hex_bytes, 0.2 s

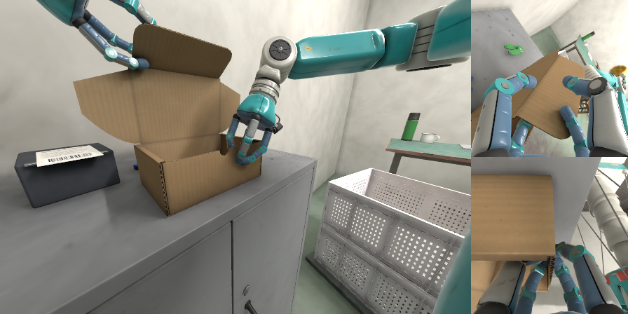R 9 95 297, -36 87 -35, 5 -35 -93, 0, tips 0 -6 122, 8 0 122, 0 8 123, -7 0 123. L -153 -107 314, 64 43 64, 18 -89 42, 54, tips 0 32 123, 31 0 123, 0 -36 124, -31 0 123. Base. Head -40 17. Camera 1055, 0 30 95, 100 0 0

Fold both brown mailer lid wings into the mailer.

800800800800800800FFF8008008008008008008008008008008008007857938398358BBC32B548008008008008008008008197FD7F48007FA800800800800800
